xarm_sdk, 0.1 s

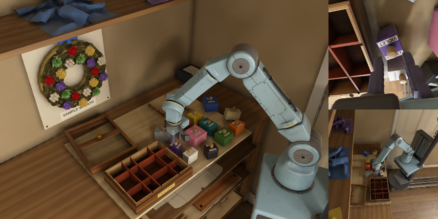R 568 24 101, 0 -1 -100, -41 -91 1, 28. Camera 243 956 1015, 29 -74 -60, -93 -37 0
arm.set_servo_cartesian([567.7, 23.6, 100.5, 179.4, -0.2, -24.0])
arm.set_gripper_position(331)

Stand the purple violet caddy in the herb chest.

arm.set_servo_cartesian([567.3, 22.8, 92.5, 179.4, -0.2, -24.0])
